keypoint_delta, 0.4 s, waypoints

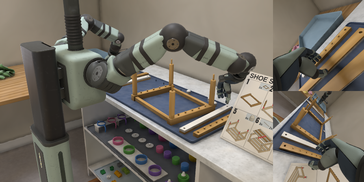R 341 458 1031, 0 100 0, -19 0 98, 42, tips 13 12 104, 18 66 106, 4 67 105, -10 67 102. L -178 566 1812, 4 100 4, 59 1 -81, 37, tips 13 -15 104, 18 -64 105, 3 -64 105, -10 -65 102. Base. Camera 634, -1 38 93, 100 2 0

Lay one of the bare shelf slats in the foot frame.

R499500500501500496500500505t500500500i500500500m500500500r500500500 L499526502501500496495499503t500500500i500501500m500500500r500501500 B500500500
